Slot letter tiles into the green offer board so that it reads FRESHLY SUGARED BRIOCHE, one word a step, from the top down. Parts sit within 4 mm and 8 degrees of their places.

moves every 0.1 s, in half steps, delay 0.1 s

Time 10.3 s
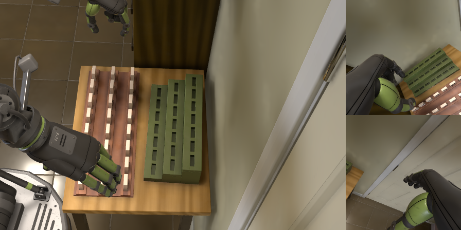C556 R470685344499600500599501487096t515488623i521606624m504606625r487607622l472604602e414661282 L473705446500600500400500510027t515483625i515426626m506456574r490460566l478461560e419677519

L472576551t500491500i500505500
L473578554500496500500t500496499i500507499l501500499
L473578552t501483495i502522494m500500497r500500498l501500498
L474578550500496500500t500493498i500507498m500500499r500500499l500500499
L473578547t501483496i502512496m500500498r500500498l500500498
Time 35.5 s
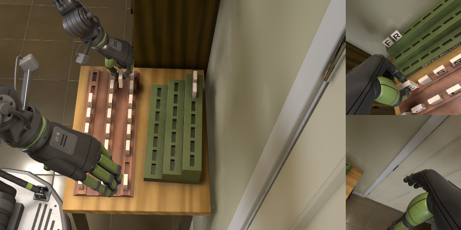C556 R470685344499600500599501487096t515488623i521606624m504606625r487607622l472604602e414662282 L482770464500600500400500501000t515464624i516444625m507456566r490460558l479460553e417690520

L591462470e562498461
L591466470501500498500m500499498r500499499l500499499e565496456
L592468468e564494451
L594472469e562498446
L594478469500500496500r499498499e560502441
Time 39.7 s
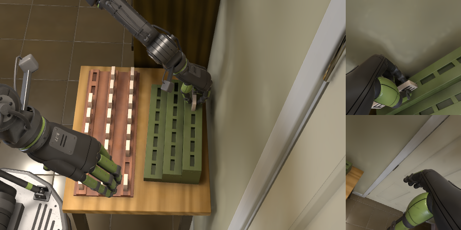C556 R470685344499600500599501487096t515488623i521606624m504606625r487607622l472604602e414662282 L531775448500600499400500504005t515468624i516439625m507456565r490458559l478459553e446698489

L477452492m500500504e496470520
L456454486m500500502r500499503l500500503
L431474477500498500500m499500502r500500502l500500502
L414496472i500499500r500500502
L409514469502498501500m500500502
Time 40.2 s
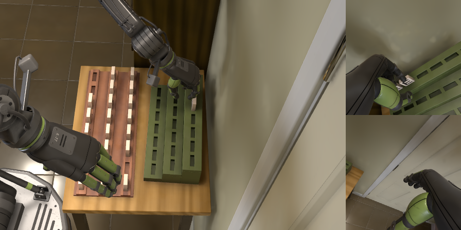C556 R470685344499600500599501487096t515488623i521606624m504606625r487607622l472604602e414662282 L518767443501600499400501503012t515473624i515434625m506457571r490459565l478461559e441693498

L410524470m500500502r500501501l501500501
L415534470m500500502r500501501e487518510
L417540471500498500500m500500502e492518503
L420544474e492528499
L425546477502498501500
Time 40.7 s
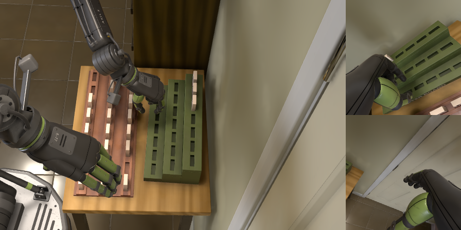C556 R470685344499600500599501487096t515488623i521606624m504606625r487607622l472604602e414662282 L495777435501600499400501501012t515473624i515433625m506457574r490460566l479461559e437699501

L439544480
L456540486
L473534491
L485524496
L492512499
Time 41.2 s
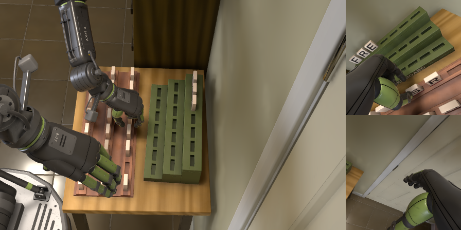C556 R470685344499600500599501487096t515488623i521606624m504606625r487607622l472604602e414662282 L484787432501600500400501501012t515473624i515433625m507457574r490460566l479461559e436706499

hold
hold
L500504500
L502512501
L500520500t501496499i501504499m500499499r500500499
L500522500t500496500i500504500m500499500r500500501
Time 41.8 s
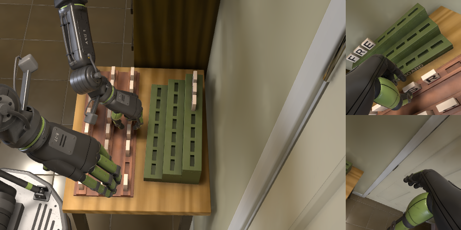C556 R470685344499600500599501487096t515488623i521606624m504606625r487607622l472604602e414662282 L484790432501600500400501501012t515473624i515433625m507457574r490460566l479461559e436708498

L498518499r500500501
L499510502t500498501i500503501
L497504501t500497500i500504500
Lt500496500i500505500
Lt500496500i501506500
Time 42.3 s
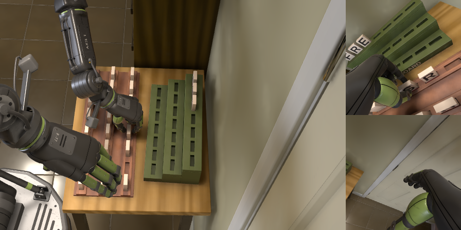C556 R470685344499600500599501487096t515488623i521606624m504606625r487607622l472604602e414662282 L484794432501600500400501501004t515467624i516440626m507456574r490460567l479461560e436710497

L498496499t500496500i501505500r500500499
L498486499t500499500
L502472501t500496498i500505498e507480503
L516452503t501491497i501509497m500500497r500500497l500500497
L536436502t501489496i501509496
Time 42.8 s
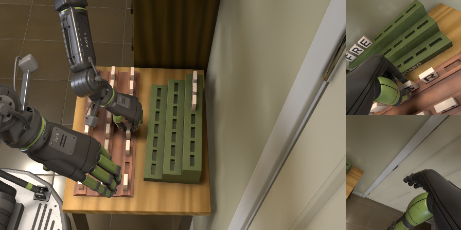C556 R470685344499600500599501487096t515488623i521606624m504606625r487607622l472604602e414662282 L485790432501600500400501501001t515466624i516444626m507456574r490460566l479461559e437706498

L559434504500502500500m500500497r500500497l501500497
L579438508t501490497i502509497m500500497r500500497l501499498
L592444509m500500497l501499498e524466484
L596452509501502498500i502510497m500500497r500500497l500500498e528470475
L599462508m500500497l500500498e529478467
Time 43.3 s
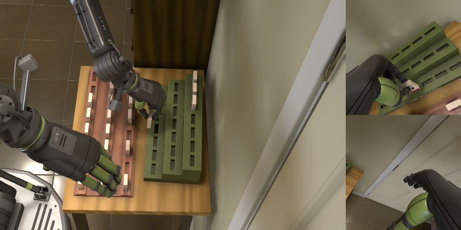C556 R470685344499600500599501487096t515488623i521606624m504606625r487607622l472604602e414662282 L505774434500600500400500502000t515464624i517443626m507456568r490460561l479460555e442697495

L596470509499500497500m500500497r500499497l500500498e530484461
L586480509499500497500
L573492507m500500497r500499498l500499498
L548506505
L526516505
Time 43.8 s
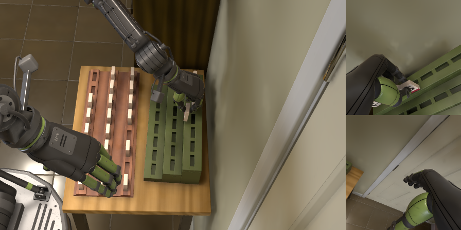C556 R470685344499600500599501487096t515488623i521606624m504606625r487607622l472604602e414662282 L529769436501600500400501503000t515464624i517444626m507456564r490459557l478459552e449696485

L510512502t502491498m500499499r500499499l500499499
hold
hold
Lr499498499
L497500501501500498500
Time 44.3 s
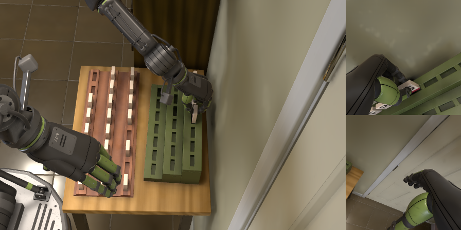C556 R470685344499600500599501487096t515488623i521606624m504606625r487607622l472604602e414662282 L531771436502600500400502503000t516464624i517444626m507455563r490458556l478458551e449697484

L497502503502498496500
L494504504500494496500
L494506504500496496500
L496506500
L498508499
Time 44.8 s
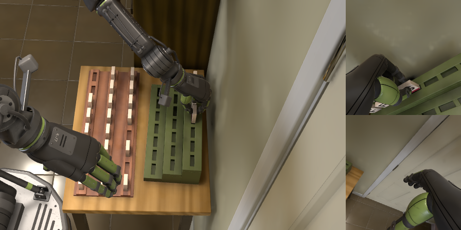C556 R470685344499600500599501487096t515488623i521606624m504606625r487607622l472604602e414662282 L531773437505600500400505500000t516464624i517444626m507455563r490457556l478458551e449698484

L498510499
L497510501
L497508501
L498504499
hold
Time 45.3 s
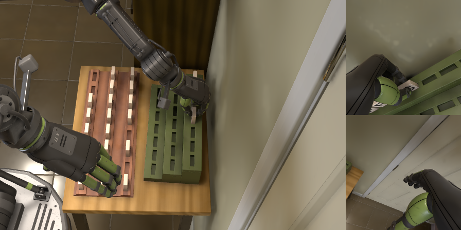C556 R470685344499600500599501487096t515488623i521606624m504606625r487607622l472604602e414662282 L531776436505600500400505500000t516464624i517444626m507455563r490457556l478458551e449700483

L497500501
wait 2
Lt501496499i500505499
Lt500501500i500499500
Lt500503500i500498500
Lt500504500i500496500
hold
Lt500501500i500497500m500500502r500501501l500501501
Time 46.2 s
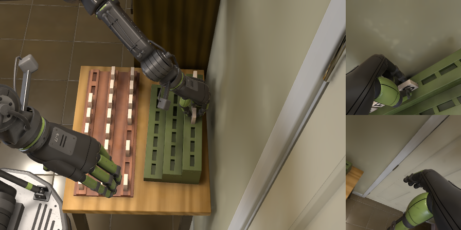C556 R470685344499600500599501487096t515488623i521606624m504606625r487607622l472604602e414662282 L531776437505600501400505500006t516468624i516440626m507455563r490457556l478458551e449700483

Li499498500r500501502
Lm500501507r500502506l501502505
L498486499m500503506r500501504l501501503
L498472499t500501500m499501506r500501507l501501506
L486458496t499505500i499496499m499500505e502476512
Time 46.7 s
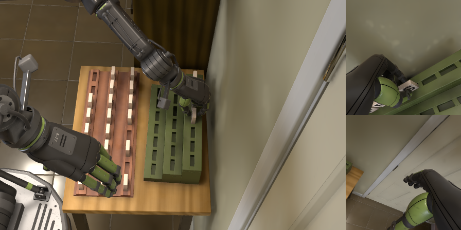C556 R470685344499600500599501487096t515488623i521606624m504606625r487607622l472604602e414662282 L531774436505600500400505500006t516468624i516438626m507457570r490459562l478460556e448699484

L468450493r500501503l500501504e496468524
L444460484499500502500r500500502
L419480476t500501500m500500501r500500501
L407496473501500503500
L403510472
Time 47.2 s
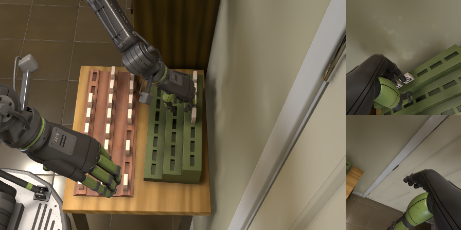C556 R470685344499600500599501487096t515488623i521606624m504606625r487607622l472604602e414662282 L514766432504600501400504500013t515473624i515434625m506456574r490460566l478461560e445694493

L406518470500500504500e488514512
L406524470e493512506
L407528473
L409534474
L413536475498500504500
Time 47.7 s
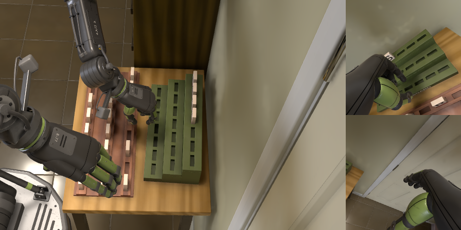C556 R470685344499600500599501487096t515488623i521606624m504606625r487607622l472604602e414662282 L489774424503600501400503500013t515473624i515434625m506456574r490460566l478461560e442700495

L411540475e496532489
L423542478501502503500
L439540480
L455536487
L473530493
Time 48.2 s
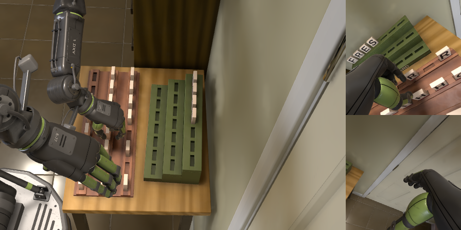C556 R470685344499600500599501487096t515488623i521606624m504606625r487607622l472604602e414662282 L470785419501600501400501501013t515473624i515434625m506456574r490460566l478461560e440709492

L486520498
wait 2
L498498499
hold
L500500500
L499506502
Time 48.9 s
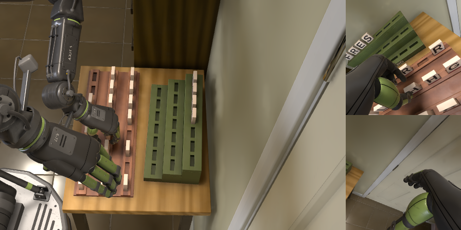C556 R470685344499600500599501487096t515488623i521606624m504606625r487607622l472604602e414662282 L469788418500600501400500501013t515473624i515434625m506456574r490460566l478461560e440711491

L497514501t500499500i500499500
L497522501t501494499i501503499m500500499r500500499l501500499
L498524499t500495500i500503500m501500500r500501500l501500500
L498518499t500496500i500502501m501500500r500500501
L500510500t500497501i500501501m500500501r500500501e502500494
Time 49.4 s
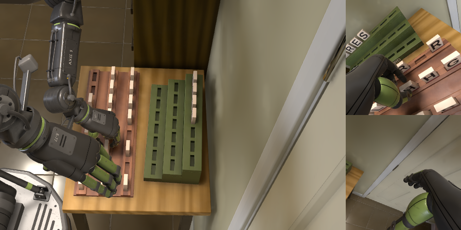C556 R470685344499600500599501487096t515488623i521606624m504606625r487607622l472604602e414662282 L469793418500600501400500501007t515468624i515436625m507456574r490460566l479461559e439714490

L499504502t500497500i500504500m499500500
Lt500496500i500505500
Lt499495500i500505500
L497496501t500496500i501505500
L499484502t500499499i500502499
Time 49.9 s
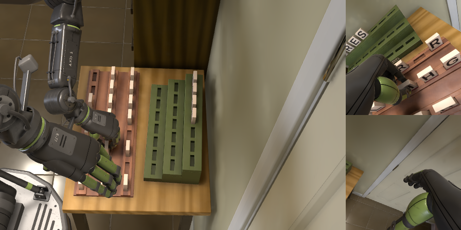C556 R470685344499600500599501487096t515488623i521606624m504606625r487607622l472604602e414662282 L469794418500600501400500501000t515464625i516441626m506456574r490460566l479461560e439714489

L502470501t501495498i501506498m500500499r500500499l500500499
L514452502t501490496i501509496m500500497r500500497l500500497
L530440502l501500497
L550440504t501490497i501509497m500500497r500500497e516458509
L569444508m500500497r500500497l501499497e517454505
